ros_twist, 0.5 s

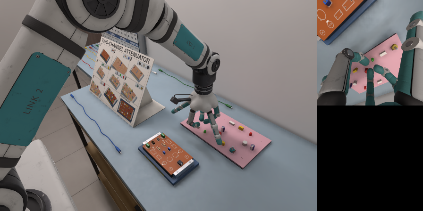R 649 44 867, -1 -1 -100, 100 -1 -1, 17, tips 0 -17 133, 113 -36 129, 10 13 133, -9 14 133, -113 -36 129. Base. Camera 195 -317 1403, 47 64 -61, 77 -63 -7

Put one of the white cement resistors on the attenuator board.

twist: {linear: {x: 0.207, y: -0.074, z: -0.013}, angular: {x: -0.02, y: -0.01, z: 0.00}}
gripper: {position: 0.017}
thumb: {thumb_x: 0.000, thumb_y: 0.000, thumb_z: 0.000}
index: {index_x: 0.000, index_y: 0.000, index_z: 0.000}
middle: {middle_x: 0.000, middle_y: 0.000, middle_z: 0.000}
ring: {ring_x: 0.000, ring_y: 0.000, ring_z: 0.000}
little: {little_x: 0.000, little_y: 0.000, little_z: 0.000}
cmd_vel: {linear: {x: 0.000, y: 0.000}, angular: {z: 0.000}}
